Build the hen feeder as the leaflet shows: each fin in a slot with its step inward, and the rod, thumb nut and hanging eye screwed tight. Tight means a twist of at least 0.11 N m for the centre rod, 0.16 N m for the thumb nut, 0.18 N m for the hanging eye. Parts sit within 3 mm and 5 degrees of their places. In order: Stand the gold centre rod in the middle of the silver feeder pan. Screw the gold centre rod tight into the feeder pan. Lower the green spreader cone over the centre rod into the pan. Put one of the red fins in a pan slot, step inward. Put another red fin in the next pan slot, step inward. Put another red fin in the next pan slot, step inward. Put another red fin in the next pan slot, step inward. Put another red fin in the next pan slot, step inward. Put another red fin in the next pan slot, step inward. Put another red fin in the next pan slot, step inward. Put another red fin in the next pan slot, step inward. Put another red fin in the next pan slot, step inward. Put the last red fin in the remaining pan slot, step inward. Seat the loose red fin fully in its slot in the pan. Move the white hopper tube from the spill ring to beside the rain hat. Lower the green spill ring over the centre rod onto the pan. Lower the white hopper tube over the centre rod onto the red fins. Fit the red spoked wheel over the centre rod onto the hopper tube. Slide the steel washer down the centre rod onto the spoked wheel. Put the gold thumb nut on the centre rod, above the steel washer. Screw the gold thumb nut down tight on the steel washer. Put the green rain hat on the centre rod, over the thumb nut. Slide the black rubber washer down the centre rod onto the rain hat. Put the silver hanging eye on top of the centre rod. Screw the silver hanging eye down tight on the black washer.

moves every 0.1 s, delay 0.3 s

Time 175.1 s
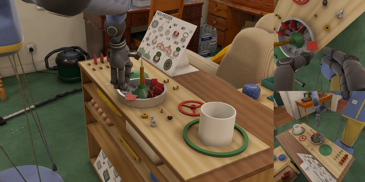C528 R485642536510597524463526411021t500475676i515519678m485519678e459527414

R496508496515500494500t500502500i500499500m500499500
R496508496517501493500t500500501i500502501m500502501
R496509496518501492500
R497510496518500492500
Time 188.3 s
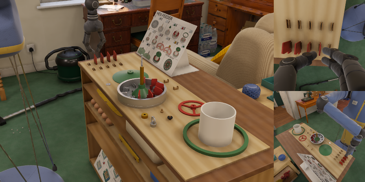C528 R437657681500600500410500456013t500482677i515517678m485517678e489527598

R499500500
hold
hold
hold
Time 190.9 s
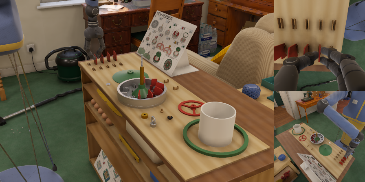C528 R437666681500600500409500458000t500489677i515511678m485511678e488533599

R499470500
R499466499500501500500
R503471491499503500500
R506479481499506500500
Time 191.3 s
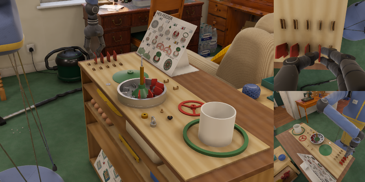C528 R437662681500600500409500458000t500489676i515511678m485510678e489530598

R512487465499510500500
R518492453500514501500e523495455
R521496444500516501500
R521498441499517501500
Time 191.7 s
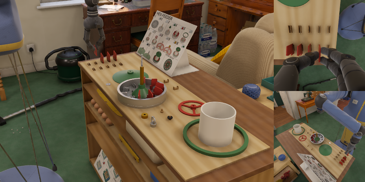C528 R438650677500600500407500462000t500489676i515511678m485510678e491523593

R521499441499517501500
R520499441499517501500
R521499441499517501500e516501436
R521499442499517501500e513499435
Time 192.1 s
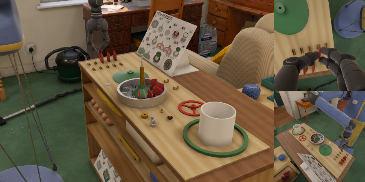C528 R446648655499600500401499484000t500489676i515511678m485510678e502522572

R521499441499518501500e510500432
R521499442499517501500e507502430
R521500441499517502500e503502426
R521498442499517501500e500500424
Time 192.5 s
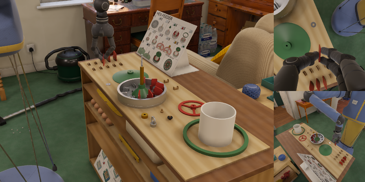C528 R456648629498600501400498509000t500489676i515511678m485510678e509523544

R520499442500517501500e494501425
R521499442500517501500e490500421
R523499442499517501500
R525498443499517500500
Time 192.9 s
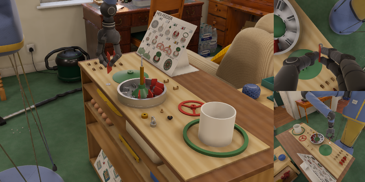C528 R463648607496600501405496531000t500489676i515511678m485510678e510523514

R528499447500517500500
R531498452500516501500e475500434
R530500462500514501500e479498452
R526503475499511500500e486502468
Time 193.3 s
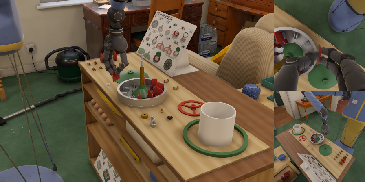C528 R474648579495600503417495556000t500489676i515511678m485510678e504523482

R517508487499506499500e493505484
R506515495499502500500e498510495
R500509500i500491496
R499503501500500499500
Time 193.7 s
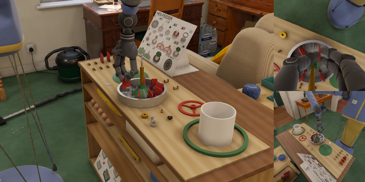C528 R487648563495600505431493572000t500489676i515511678m485510678e496523460

hold
hold
R498498500
hold
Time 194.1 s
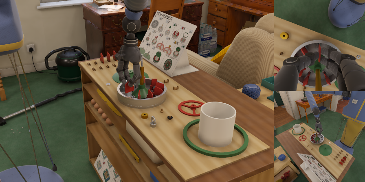C528 R489653561495600504432494573000t500489676i515511678m485510678e495525460

hold
R498498501
hold
hold
hold
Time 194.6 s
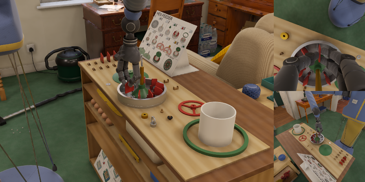C528 R489653561495600504432494573000t500489676i515511678m485510678e495525459

R499503500499500499500
R499508500499499498500
R498511500
R498511499
R498510499
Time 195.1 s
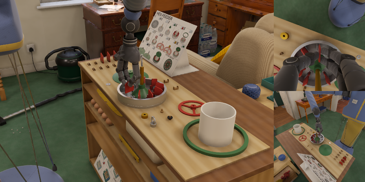C528 R488653561496600504432495573000t500489676i515511678m485510678e496526460

R498510500
R498511501
R499510501
R499505501
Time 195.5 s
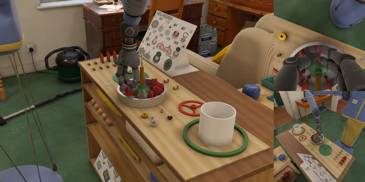C528 R488659560497600503431496572000t500489676i515511678m485510678e496529461

hold
hold
hold
Rt500505498i500495498m500495498
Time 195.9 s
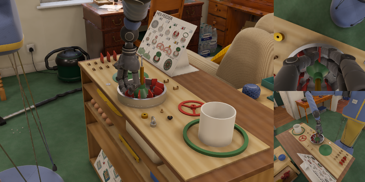C528 R488663561497600503431496572000t500489676i515511677m485511678e496531462

Rt500501500i500499500m500499500
Rt500499500i500502500m500502500
R499497500t500497500i500503500m500503500
R499489500t500496499i500504499m500504499
R498479501t500495500i500505500m500504500e498489496
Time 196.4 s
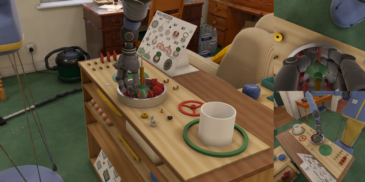C528 R488663561497600503431496572000t500488677i515511678m485511678e496531462

R495473504500499500500t500496500i500503500e500485499
R491474508500497500500m500502500
R483483518499493500500
R474493529499489500500
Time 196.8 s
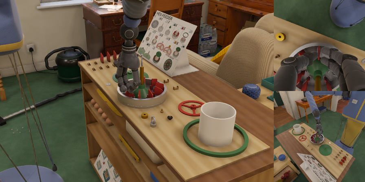C528 R488659561497600503431496572008t500484676i515515677m485515678e496529461

R470499543499486500500e521501552
R470500552499484499500e522502564
R474499558500483499500e520502570
R477500560500482500500e516504570
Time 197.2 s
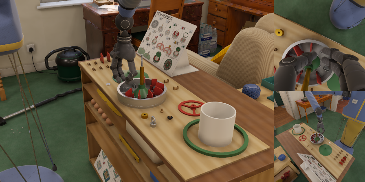C528 R482652568497600503425496566012t500482676i515517678m485517678e499525468

R480498561500482500500e512502569
R480501561500483500500e508504570
R481500562501483499500e503502570
R482500562501483499500e500502567
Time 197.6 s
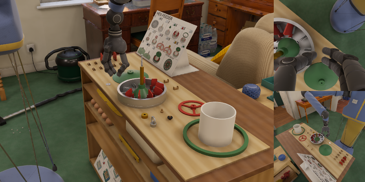C528 R472652591497600501411497545012t500482676i515517678m485517678e508525498

R481499562500482499500e497502566
R481499562500482499500
R481500561501483499500e490503561
R482500562501483500500e487500560
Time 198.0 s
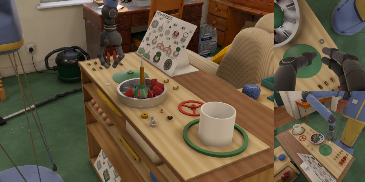C528 R464653617498600500402498522012t500482676i515517678m485517678e510526529

R482500562501482499500e484500560
R481500562501482499500e482501558
R481499562501483499500e479500557
R482500561501483499500e476501555
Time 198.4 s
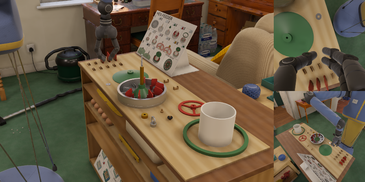C528 R457653643498600499400498496012t500482676i515517678m485517678e506526558

R483502556501484499500e476501550
R485504548501486499500
R490506534501491499500
R493507521501495499500
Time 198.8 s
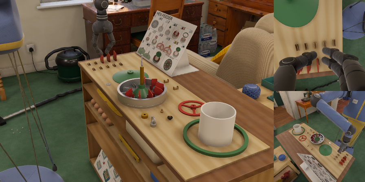C528 R450654670499600499404499470012t500482676i515517678m485517678e497526583

R497505508
R499501502501499500500
hold
hold
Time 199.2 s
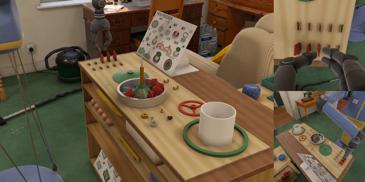C528 R446657685500600499410499457012t500482676i515517678m485517678e489527598

hold
hold
R499499500
R500499499
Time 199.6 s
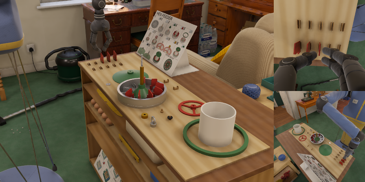C528 R446657686500600500410500456012t500482676i515517678m485517678e489528598

hold
hold
hold
R499509500
R499517500500499500500
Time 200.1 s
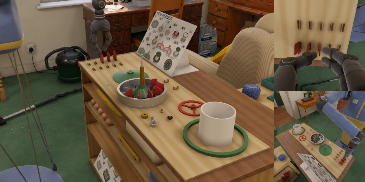C528 R446657685500600500410500456012t500482676i515517678m485517678e489528597

R499520500
R499517500
R499510500
hold
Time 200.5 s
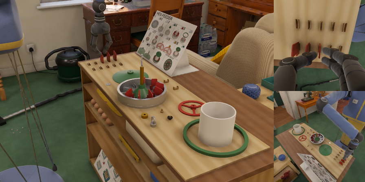C528 R446662685499600500411499455012t500482676i515517678m485517678e489530598

R498499500
hold
Rt500504500i500497500m500496500
Ri500496500m500495500
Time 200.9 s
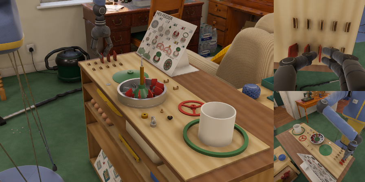C528 R446666685500600500411500455012t500482676i515517678m485517678e488534598

Rt500505500m500495500
Rt500505500i500496500m500495500
Rt500504500i500496500m500495500
Rt500499500i500496500m500499500
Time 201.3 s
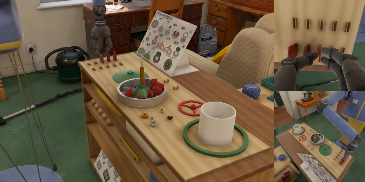C528 R446666685500600500411500455006t500485676i515514678m485513678e488534598

Rt500503499i500499500m500497499
Rt500508496i500497498m500495497
Rt500513494i500494497m500492496
Ri500493496m500492496
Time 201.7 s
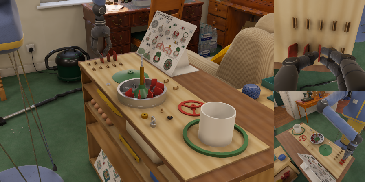C528 R446666685500600500411500455002t500487677i515511678m485511679e488534598

R499497500i500492497m500491497
R499489500t500510496
R499479500
R499470500
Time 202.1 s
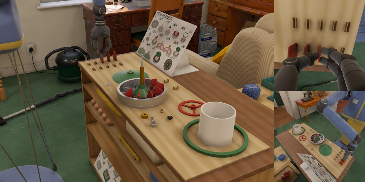C528 R446666685500600500411500455000t500489676i515511677m485510678e488534598

R500466498
R502471491500504500500
R506478481500510500500
R511487465499517500500e518496468
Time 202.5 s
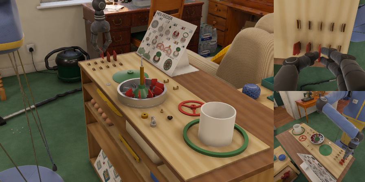C528 R446657685500600500411500455000t500489676i515511678m485510678e489529597

R515492453499523501500
R518496444499527501500e526502446
R519498441499529501500e522488447
R519499441499529501500e520485445
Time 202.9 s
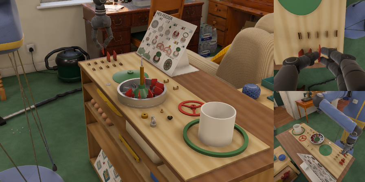C528 R450649674500600500404500472000t500489676i515511678m485510678e494524588

R518498442499529502500e519495439
R519499441499530502500e518504433
R519499441500529502500e514505431
R519499440500529501500
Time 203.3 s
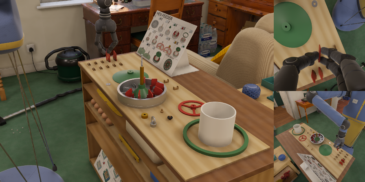C528 R458648650499600501401499514000t500489676i515511678m485510678e504520566

R518500441500529501500
R519499441499529501500
R519498442499529501500e499502428
R519498441500529501500e494501426
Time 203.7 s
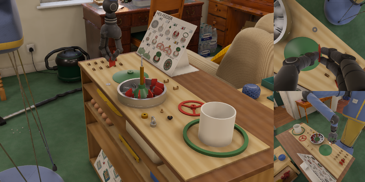C528 R466648624497600502416496554000t500489676i515511678m485510678e510522536

R519499441500529501500e490501425
R518499441500529501500e486504426
R517500444500528500500
R515503453500524500500
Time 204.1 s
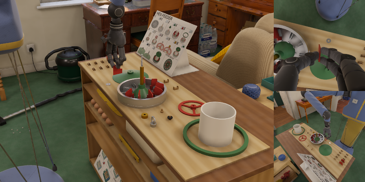C528 R474648599497600504446495584000t500489676i515511678m485510678e509523505

R511506463500518500500e485506454
R506509479500511500500e491506473
R502511491e495508487
R500507498499501500500e500504496
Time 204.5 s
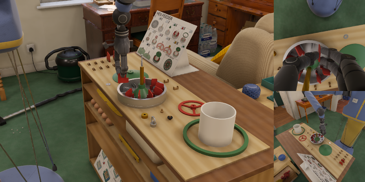C528 R481649577498600506481494598000t500489676i515511678m485510678e502525476

hold
hold
hold
hold
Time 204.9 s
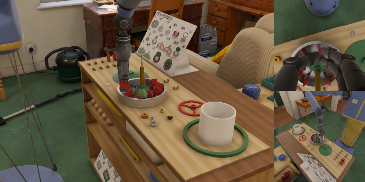C528 R483653572498600506488494599000t500489676i515511678m485510678e500527470

hold
hold
R499498502
hold
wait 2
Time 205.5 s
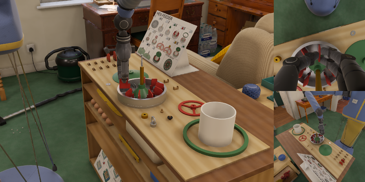C528 R483653572498600506488494599000t500489676i515511678m485510678e500527470

R500504500500499499500
R500508500499498499500
R499511501
R498511501
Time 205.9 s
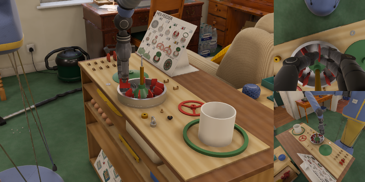C528 R483653573499600506488494599000t500489676i515511678m485510678e500527470

R498511501
R498511500
R498511500
R498514500
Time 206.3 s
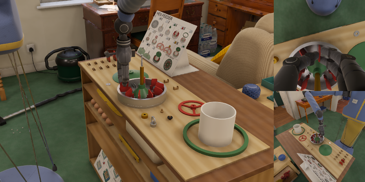C528 R483658572499600505486495599000t500489676i515511678m485510678e501529472

hold
hold
hold
Rt500509496m500490495
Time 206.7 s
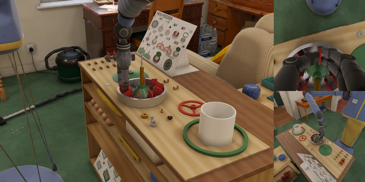C528 R483663573499600505486495599000t500489676i515511678m485510678e501532473

hold
R499496500
R499490500
R499485501
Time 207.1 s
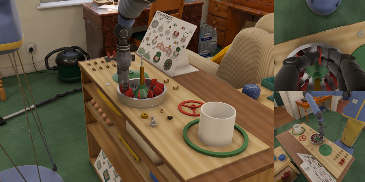C528 R483663572499600505486495599000t500489676i515511678m485510678e501533473

R499484501
R499487501
hold
hold
